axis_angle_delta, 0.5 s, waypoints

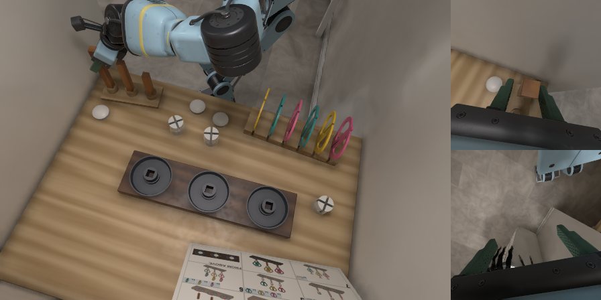R 255 -338 399, 0 0 -100, 0 100 0, 110. L 530 202 154, 50 -31 -81, -54 -84 -1, 46. Base. Camera 464 832 834, -21 -32 -92, -91 41 7

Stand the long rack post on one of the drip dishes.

right position: 0.0 0.0 0.0
left position: 0.0 0.0 0.0; rotation: -0.74 0.67 0.10 0.2; gripper: 0.0
base: 0.0 0.0 0.0
